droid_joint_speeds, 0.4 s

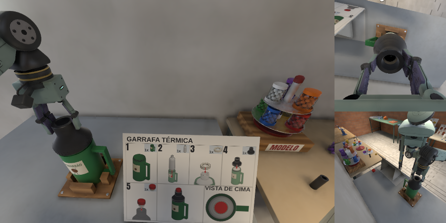R joints -64 110 62 97 65 113 157, 659 84 294, 0 0 -100, 35 94 0, 58. Torso joints 608. Base. Camera 233 -41 573, 71 -38 -59, -47 -88 0

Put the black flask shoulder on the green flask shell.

[-0.01, 0.00, 0.00, 0.00, 0.00, 0.00, -0.02, 0.40, 0.000, 0.000, 0.000, 0.000]
